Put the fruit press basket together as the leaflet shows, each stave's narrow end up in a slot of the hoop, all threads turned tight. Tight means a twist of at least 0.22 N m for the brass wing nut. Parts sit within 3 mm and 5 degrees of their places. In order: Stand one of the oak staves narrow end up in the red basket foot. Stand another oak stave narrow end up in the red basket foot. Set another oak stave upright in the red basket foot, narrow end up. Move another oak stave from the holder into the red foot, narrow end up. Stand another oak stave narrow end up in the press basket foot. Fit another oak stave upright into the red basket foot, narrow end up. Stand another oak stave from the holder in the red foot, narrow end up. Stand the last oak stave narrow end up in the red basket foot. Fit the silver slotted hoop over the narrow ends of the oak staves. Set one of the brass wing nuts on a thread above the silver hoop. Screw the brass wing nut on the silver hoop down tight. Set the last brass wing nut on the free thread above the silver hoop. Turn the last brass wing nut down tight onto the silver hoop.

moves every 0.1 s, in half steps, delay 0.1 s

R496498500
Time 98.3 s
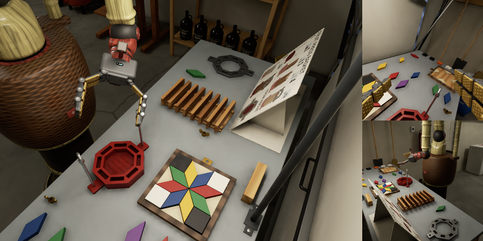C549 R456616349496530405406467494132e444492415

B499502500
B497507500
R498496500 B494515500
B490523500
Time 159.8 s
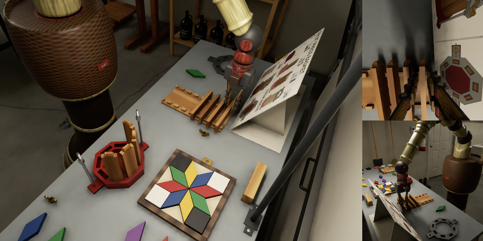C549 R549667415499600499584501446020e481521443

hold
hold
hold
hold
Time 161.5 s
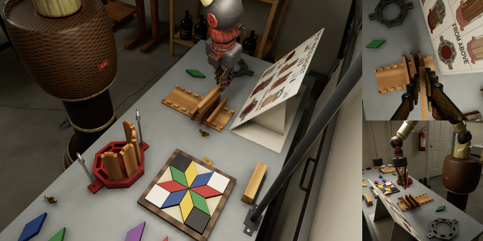C549 R533630406517595527571507430011e457493432

R433394464527526467500
R431396463525528465500
R429404459523530463500
R428418455523534463500
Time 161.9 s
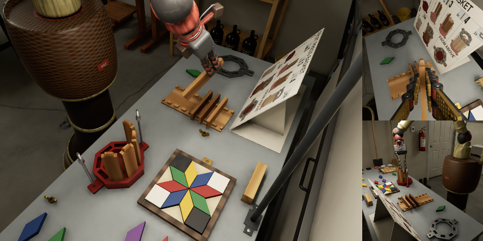C549 R520609398543582539558508419011e436480428

R422434451519536463500
R414450449517540465500
R406468445515542465500
R400482442513546464500
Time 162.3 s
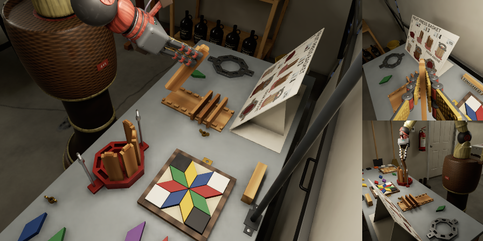C549 R502594387575558532534507406011e414474425

R398492440513548464500
R396496440513548462500
R394498438507548464500
R394500438501548468500
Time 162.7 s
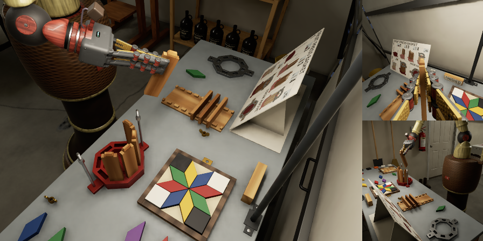C549 R481592374594533507503512401011e401478417

R394498440491550476500
R396498440485554481500
R396498440481554483500
R396502442481554485500
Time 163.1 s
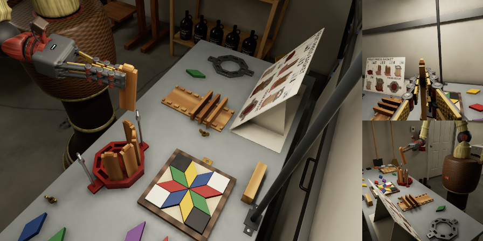C549 R462592362595518475473508404011e392481415

R404512444482550487500
R418524453486544489500
R443546468490532492500
R467566481494520494500
